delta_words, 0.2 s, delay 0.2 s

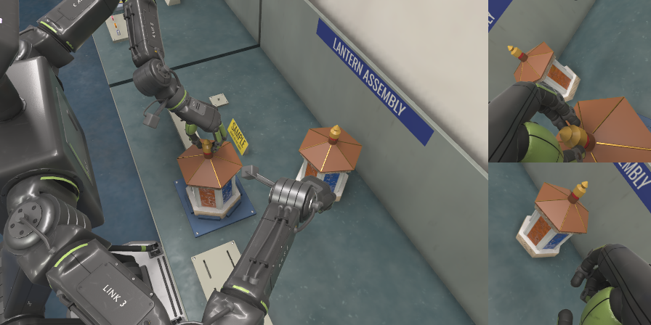R 129 721 416, 0 100 0, 60 0 80, 17, tips 17 24 106, 17 69 108, 6 43 74, -10 40 66, -21 39 59. L -96 720 604, 0 100 1, -99 0 12, 20, tips 15 -31 124, 24 -66 125, 6 -65 125, -9 -41 57, -21 -40 52. Base. Camera 1731, 0 80 61, 100 0 0

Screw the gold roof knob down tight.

R right 0 open 1t499499500i500500500m500500500r500500500l500500500 L down 1 cw 35 close 15t500494499i499503499m500503499r499499499l500498499 B500500500
